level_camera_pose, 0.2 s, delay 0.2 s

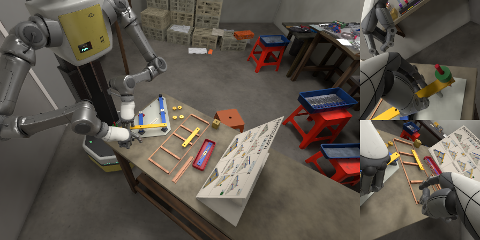R -231 715 467, 0 100 0, 99 0 16, 0, tips 27 86 101, 31 118 131, 6 44 70, -11 41 63. L -258 759 608, -6 100 -1, -16 0 99, 16, tips 16 -32 134, 26 -64 135, 7 -65 135, -11 -47 61. Base. Camera 822, 2 75 66, 100 -3 0
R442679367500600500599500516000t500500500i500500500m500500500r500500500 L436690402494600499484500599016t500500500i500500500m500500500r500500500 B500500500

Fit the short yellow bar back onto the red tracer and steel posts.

Rm501500499r500500501 L435691402494600499483500599002t496484495i498508497m500507497
